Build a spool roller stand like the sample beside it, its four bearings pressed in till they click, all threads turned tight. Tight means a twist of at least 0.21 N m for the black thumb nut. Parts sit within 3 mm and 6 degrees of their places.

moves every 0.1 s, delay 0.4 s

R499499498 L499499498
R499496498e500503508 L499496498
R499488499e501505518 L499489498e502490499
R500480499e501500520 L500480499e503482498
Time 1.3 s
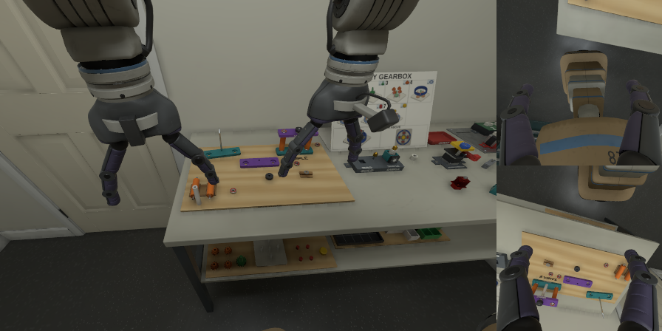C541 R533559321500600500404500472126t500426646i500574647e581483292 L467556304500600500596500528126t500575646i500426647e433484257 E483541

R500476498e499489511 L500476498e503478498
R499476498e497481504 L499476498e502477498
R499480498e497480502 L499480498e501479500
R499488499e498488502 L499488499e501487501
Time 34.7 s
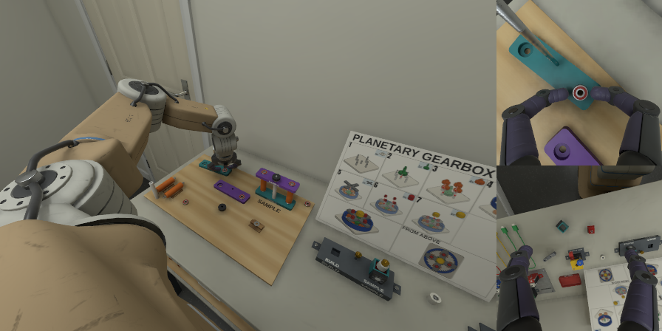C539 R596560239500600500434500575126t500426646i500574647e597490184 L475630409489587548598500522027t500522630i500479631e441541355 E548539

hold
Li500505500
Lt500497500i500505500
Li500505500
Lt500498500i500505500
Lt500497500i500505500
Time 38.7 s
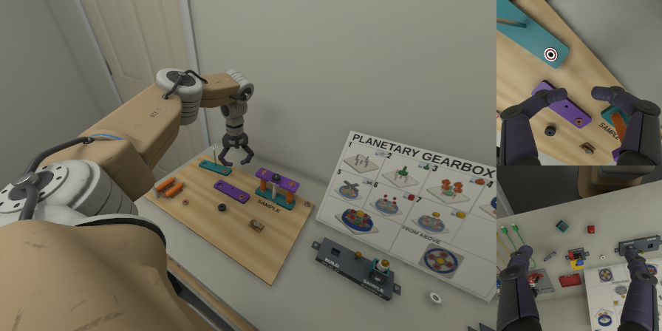C539 R596560239500600500434500575126t500426646i500574647e597490184 L488619401501600500598499522029t500523630i500477631e462537355 E548539

B492504455
B490505447
B490504450
B493503462
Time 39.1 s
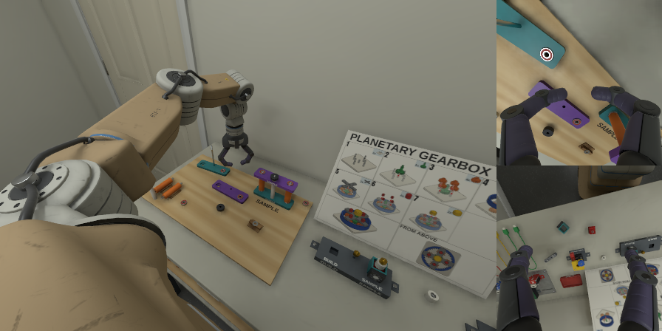C539 R596560239500600499434500575126t500426646i500574647e597490185 L488620401500600500598499522029t500523630i500477631e460537355 E548539

B496502479
hold
hold
hold
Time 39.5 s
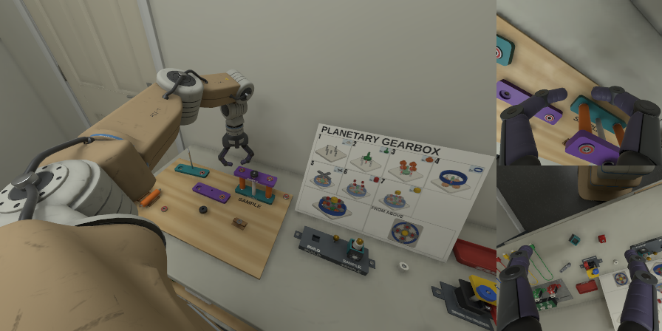C539 R596560239500600500434500575126t500426646i500574647e598490186 L489619401500600501598499522029t500523630i500477631e460537355 E548539

hold
L501491497500499500500
L503483496500497500500e505490499
L508476492500494500500e503482498
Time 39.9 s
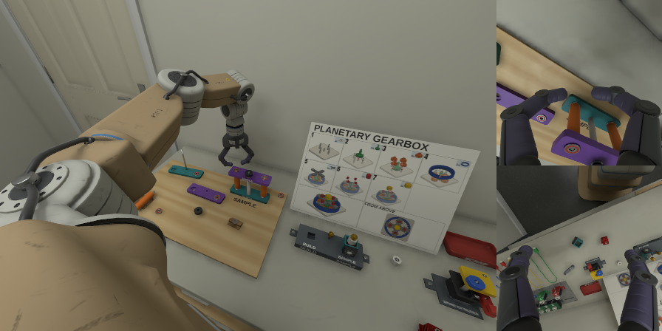C539 R596560239500600500434500575126t500426646i500574647e597490184 L489619401500600500598500522029t500523630i500477631e462537355 E548539

L515472487500491500500e506478496
L527470480500488500500e511476494
L536471473500486500500e518478493
L543473469500484500500e524480491
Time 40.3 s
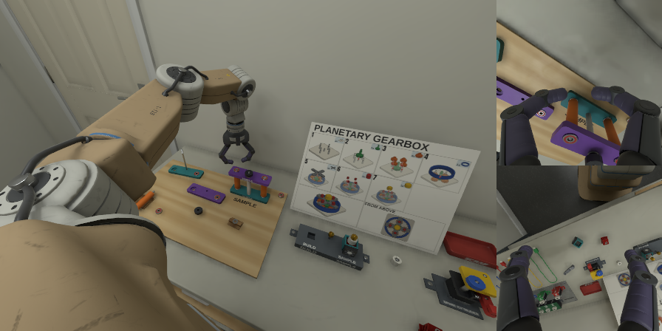C539 R596560239500600500434500575126t500426646i500574647e597490184 L490615400500600500597499525029t500523630i500477631e462535355 E548539

L546480468500483500500e530484489
L547487467499483500500e534488487
L547495467499484500500e535496487
L542512471500484500500e533508490
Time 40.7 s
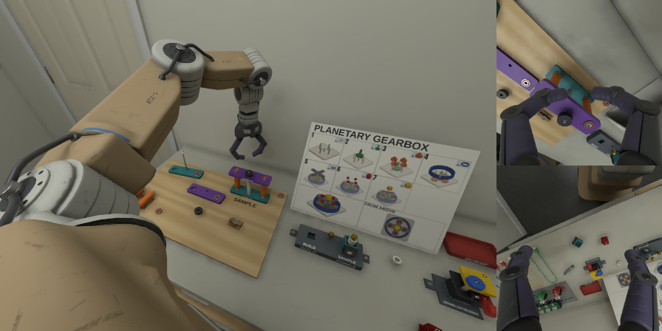C539 R596560239500600500434500575126t500426646i500574647e597490184 L502603392500600501590499543029t500523630i500477631e465525353 E548539

L533530477500484500500
L520542485499484499500
L506545494500486499500
L499540498500488499500
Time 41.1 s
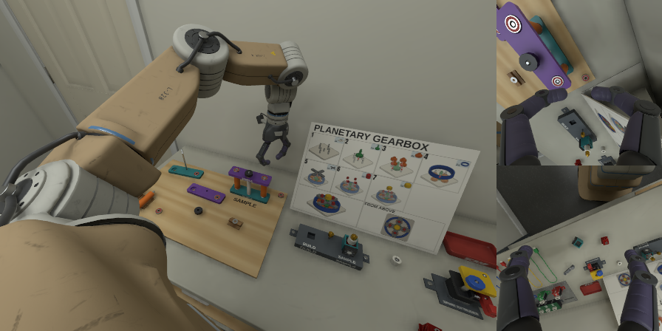C539 R596560239500600500434500575126t500426646i500574647e596490184 L522600379500600501578500563029t500523630i500477631e477519348 E548539

L498531500500491499500
L499521500500494499500
L499515499
L499507498501499500500
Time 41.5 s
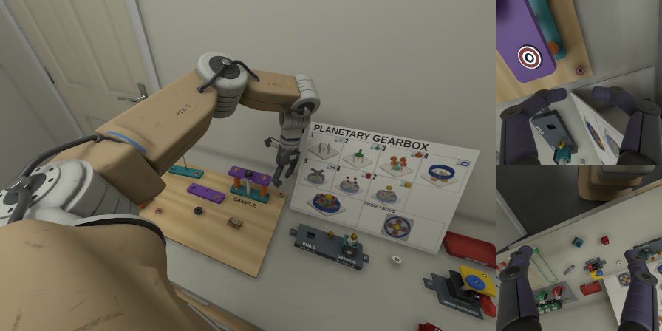C539 R596560239500600500434500575126t500426646i500574647e596490184 L529618374499600500562500578029t500523630i500477631e485529348 E548539

L499501499501499500500
hold
hold
hold
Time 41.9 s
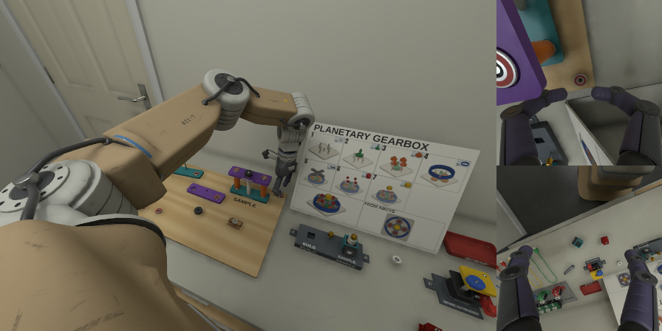C539 R596560239500600500434500575126t500426646i500574647e596490184 L529627374500600500556500583029t500523630i500477631e485536348 E548539

hold
hold
L498499498
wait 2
L499498499
hold
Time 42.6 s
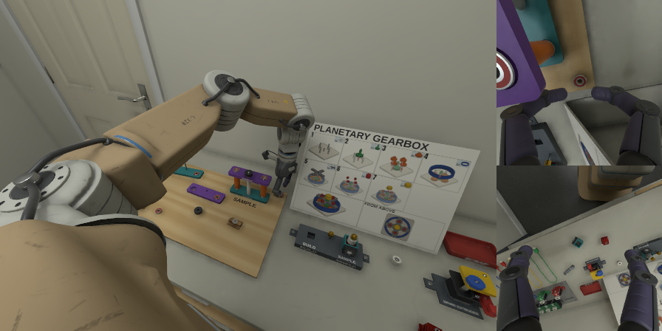C539 R596560239500600500434500575126t500426646i500574647e596490184 L529627374500600500555500583029t500523630i500477631e485536348 E548539

L499502499
L499510499
L499514499
L499513499
L499510499
L499507499
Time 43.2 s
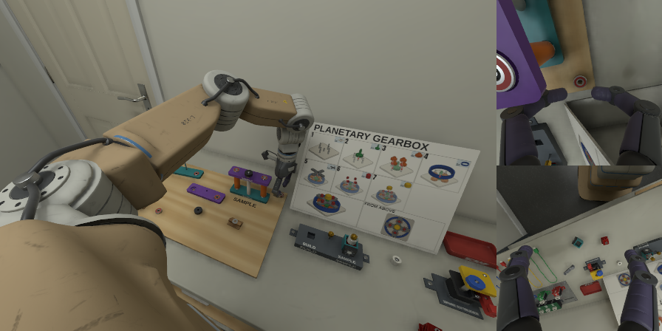C539 R596560239500600500434500575126t500426646i500574647e596490184 L529627374500600500555500583029t500523630i500477631e485537348 E548539

L499504498
hold
hold
hold
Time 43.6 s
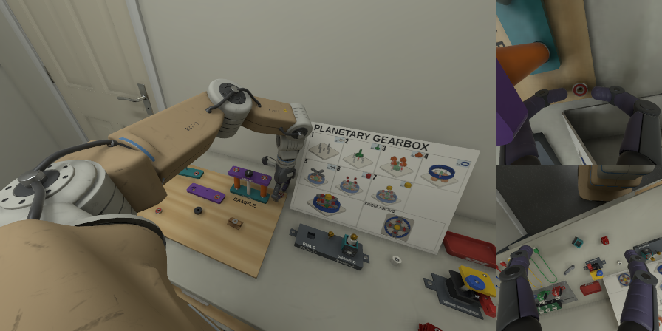C539 R596560239500600500434500575126t500426646i500574647e596490184 L529633375500600500555500583029t500523630i500477631e486541348 E548539

Lt500494500i500505500
hold
Lt500495500i500505500
Lt500497500i500505500
Li500505500
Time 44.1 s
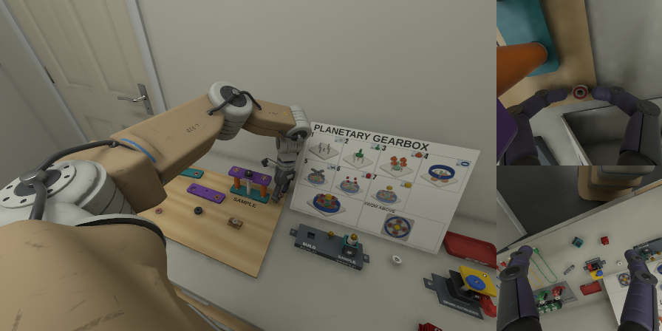C539 R596560239500600500434500575126t500426646i500574647e596490184 L529635374500600500555500583029t500523630i500477630e487542348 E548539

Lt500501499i500503499
L499499499499501500500t500498497i500507496
Lt500494495i500511493
L499498498500500500500
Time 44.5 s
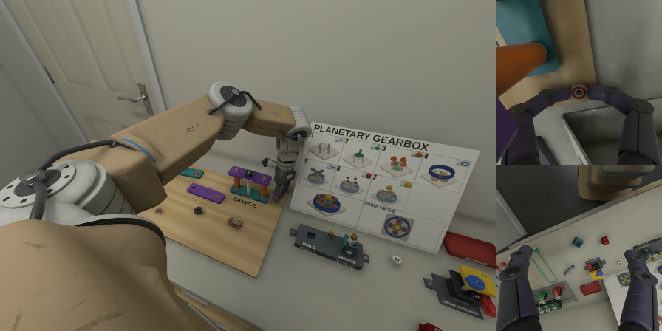C539 R596560239500600500434500575126t500426646i500574647e596490184 L529635374500600500555500583018t500517631i500483631e487542348 E548539

L499498498t500492497i500512495
hold
hold
Lt500491496i500513494
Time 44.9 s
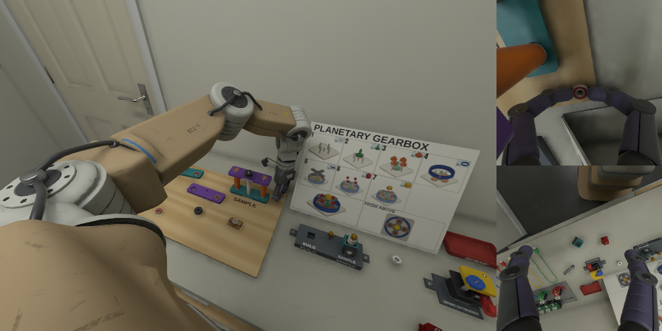C539 R596560239500600500434500575126t500426646i500574647e596490184 L529635375500600500556500583016t500518629i500485629e487542348 E548539

L499496499
L499491499
L499485498
L498478498
L499468499
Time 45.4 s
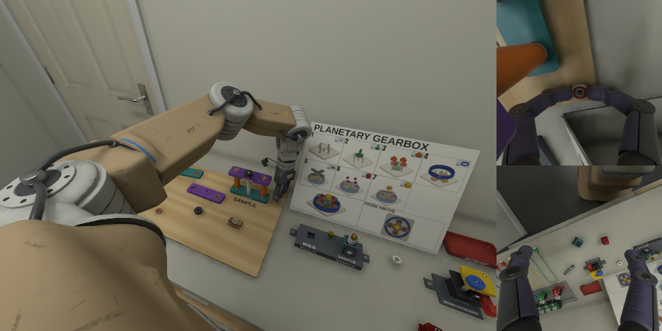C539 R596560239500600500434500575126t500426646i500574647e596490184 L529635374500600500556500583015t500517630i500485630e487542348 E548539

L498457499
L493448499500501500500
L484444499e483464500
L469453501e472464502
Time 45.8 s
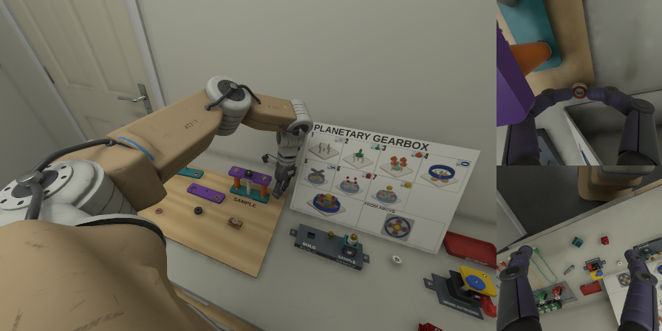C539 R596560239500600500434500575126t500426646i500574647e596490184 L529629374500600500556500583015t500517630i500485631e486538348 E548539

L452470502e457474506
L440486504499501500500
L437499504
L437505504
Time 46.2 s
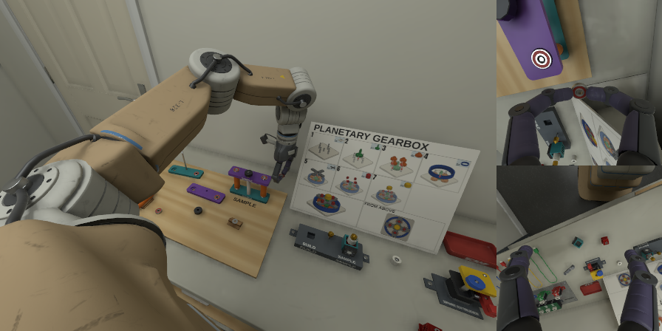C539 R596560239500600500434500575126t500426646i500574647e596490184 L526609375501600501557499582015t500517630i500485631e480525349 E548539

L438507504500501501500
L439508503
L439508503500501501500
L439510503
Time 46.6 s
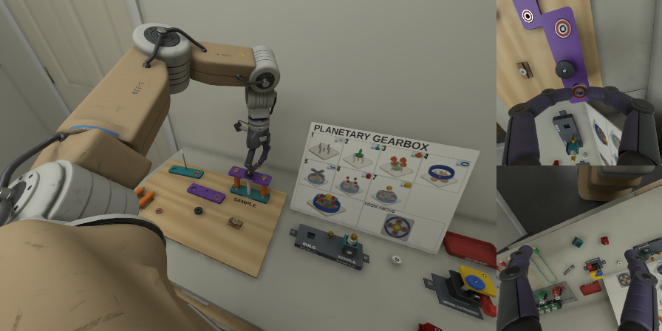C539 R596560239500600500434500575126t500426646i500574647e597490184 L504602377501600500557499582015t500517630i500485631e457519352 E548539

L439514504
L445520503500501501500
L453528502t500492496i500514492
L465532502
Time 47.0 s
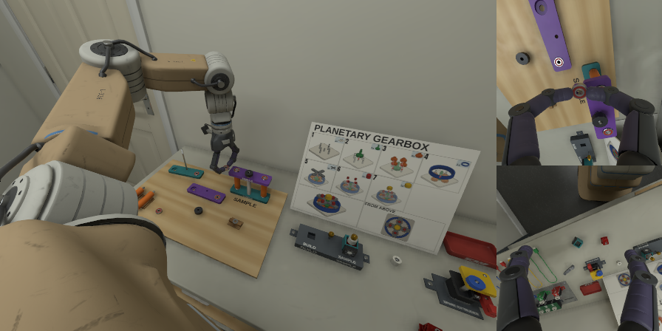C539 R596560239500600500434500575126t500426646i500574647e597490184 L478606379501600500558499581015t500517630i500485631e434525351 E548539

L477531501
L488525500
L495519499501501500500
L499511498
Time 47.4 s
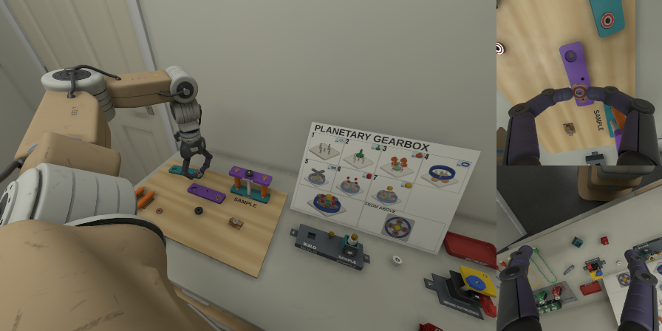C539 R596560239500600500434500575126t500426646i500574647e597490184 L455615381501600499559500580015t500517630i500485631e417535346 E548539

L500504499
L500499499
hold
hold
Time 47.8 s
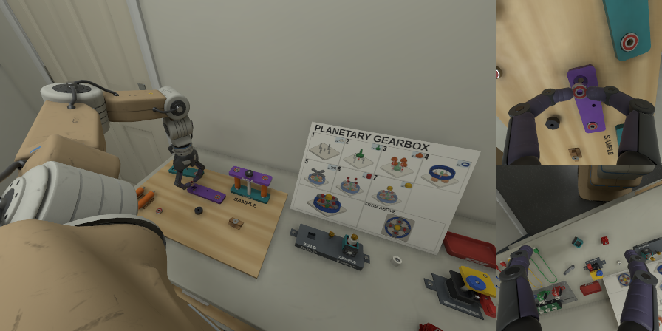C539 R596560239500600500434500575126t500426646i500574647e597490184 L448627382500600499560500580015t500517630i500485631e415540345 E548539

hold
hold
L501497499
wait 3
L500503498
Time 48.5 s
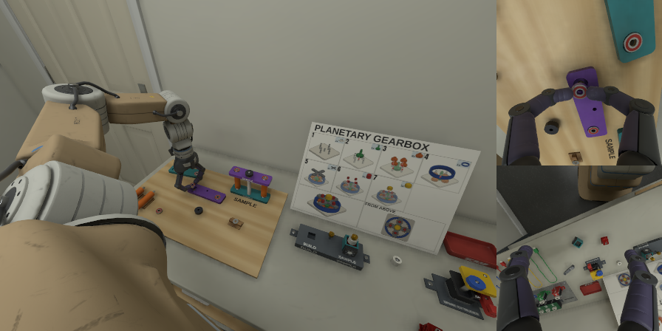C539 R596560239500600500434500575126t500426646i500574647e597490184 L448629382501600500560500580015t500517630i500485631e415540345 E548539

L500508499500499501500
L500508499
L500505499t500494497i500510494
L499502498t500498499i500504498
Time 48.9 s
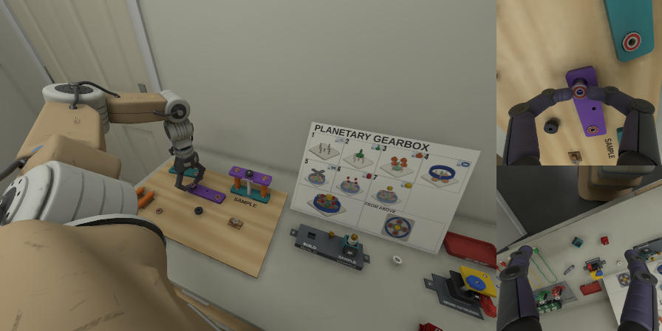C539 R596560239500600500434500575126t500426646i500574647e597490184 L449629382501600500560500580015t500517630i500485631e415540345 E548539

Lt500501500i500499500
Lt500503500i500496500
Lt500505500i500494500
Li500494500
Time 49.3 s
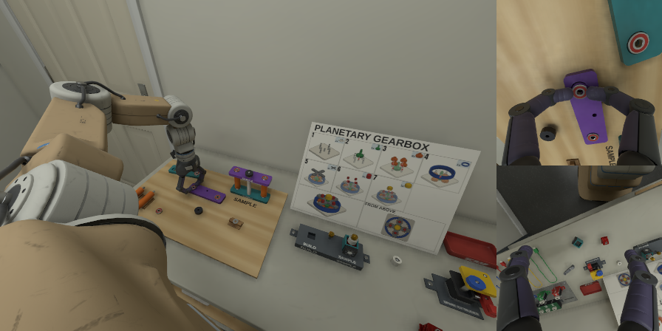C539 R596560239500600500434500575126t500426646i500574647e597490184 L449632382500600500559501581015t500517630i500485631e416539346 E548539

hold
hold
L500497499
L500495499
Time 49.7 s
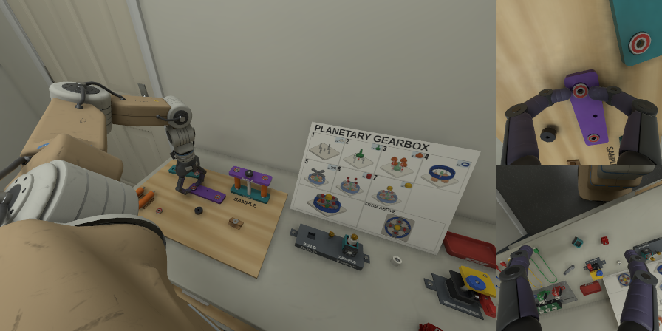C539 R596560239500600500434500575126t500426646i500574647e597490184 L448632382500600500559500581023t500521630i500481631e416540346 E548539

L500494499
L500495498e500502501
L500496498e500502501
Le501501502
L500498499
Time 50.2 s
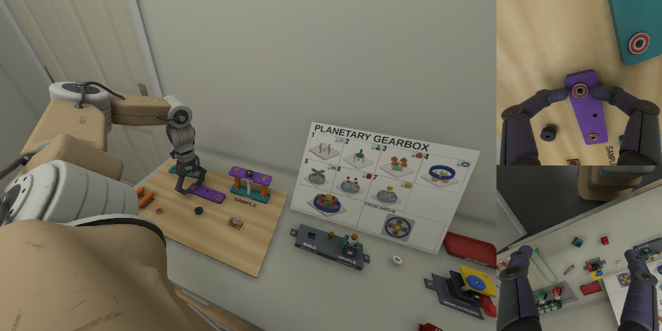C539 R596560239500600500434500575126t500426646i500574647e597490184 L448632382500600500559500581028t500522630i500478631e416540346 E548539

hold
hold
Lt500493500i500505500
hold
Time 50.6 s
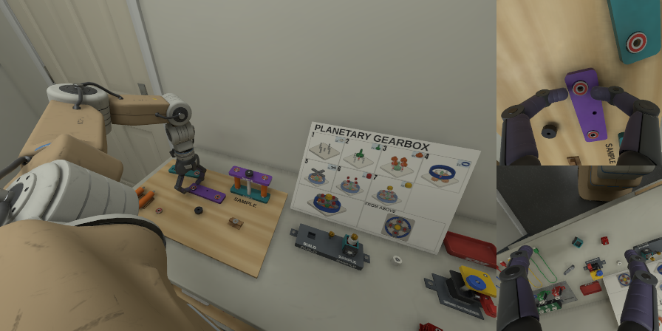C539 R596560239500600500434500575126t500426646i500574647e597490184 L449631382500600500559500581028t500522630i500478631e416540346 E548539

Li500505500
Lt500497500i500505500
Li500505500
Lt500498500i500505500
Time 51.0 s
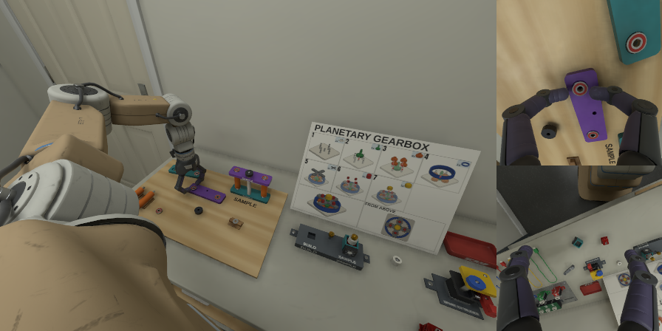C539 R596560239500600500434500575126t500426646i500574647e597490184 L449631382500600500559500581022t500519631i500480631e416540346 E548539

Lt500497500i500505500
Lt500496500i500505500
Lt500496500i500505500
Lt500496499i500505500
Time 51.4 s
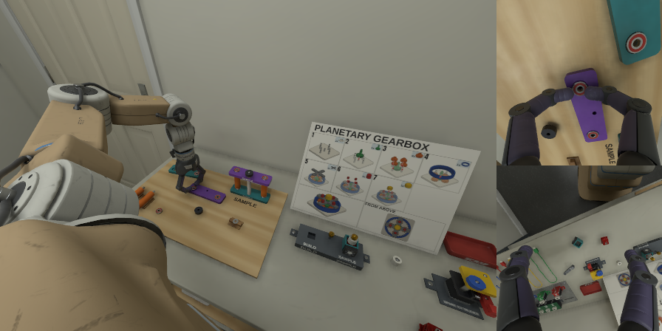C539 R596560239500600500434500575126t500426646i500574647e597490184 L449631382500600500559500581012t500515631i500486631e416540346 E548539

Lt500496499i500505500
Lt500496500
Lt500498500i500501500
L500501499500501500500t500498498i500504497
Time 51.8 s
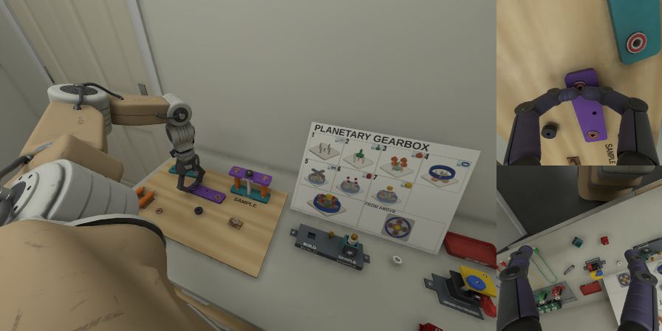C539 R596560239500600500434500575126t500426646i500574647e597490184 L449631382500600500559500581002t500510631i500492631e416540346 E548539

L500505499i500505497
L500508499
L500510498t500495497i500510495
L499513498t500486491i500523484
Re500500500 L499515498500500500500t500479484i500532472e502506501
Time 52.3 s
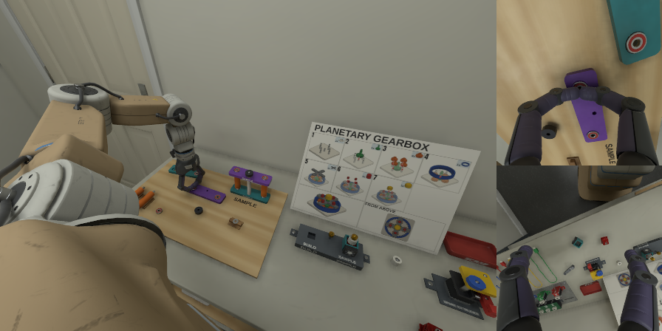C539 R596560239500600500434500575126t500426646i500574647e597490184 L449631382500600500560500580000t500508630i500494631e416540346 E548539

Lt500478484i500533471
Lt500479486i500533473
hold
Lt500500504i500501504
